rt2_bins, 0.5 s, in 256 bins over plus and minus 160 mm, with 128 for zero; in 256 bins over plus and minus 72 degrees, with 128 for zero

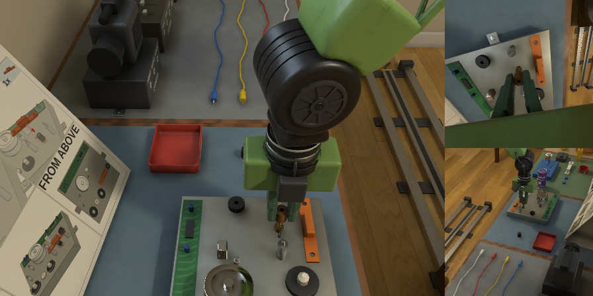R 784 142 67, 0 0 -100, -100 0 0, 17. Base. Camera 851 473 540, 3 -70 -71, -100 -3 -1

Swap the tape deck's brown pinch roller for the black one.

0 174 78 151 128 128 128 255 128 128 128
